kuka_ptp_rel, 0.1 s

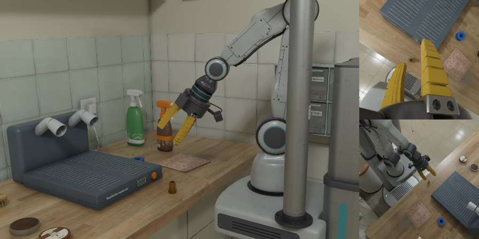R joints -22 -15 147 13 -30, 340 113 179, 53 21 -82, 71 -65 29, 65. Torso joints 480. Camera -348 1066 492, 56 -80 -22, -82 -56 -2

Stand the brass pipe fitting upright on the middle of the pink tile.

PTP_REL {A1 0.17, A2 0.15, A3 0.05, A4 -0.19, A5 -0.14}
GRIP(64.1)
SET_torso({t1 -9.0})
